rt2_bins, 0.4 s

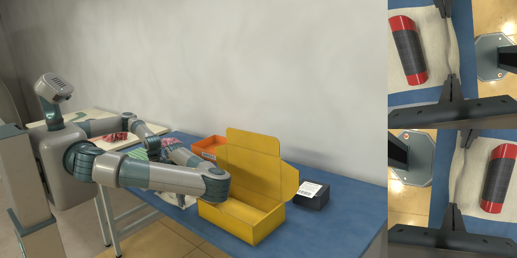R 435 -232 16, 0 0 -100, 100 1 0, 2. L 441 -52 15, 0 0 -100, -100 -1 0, 2. Base. Camera -249 -1208 751, 61 73 -31, 74 -66 -11

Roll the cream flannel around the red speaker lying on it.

0 137 128 154 126 131 128 254 135 128 152 126 129 128 253 128 128 128
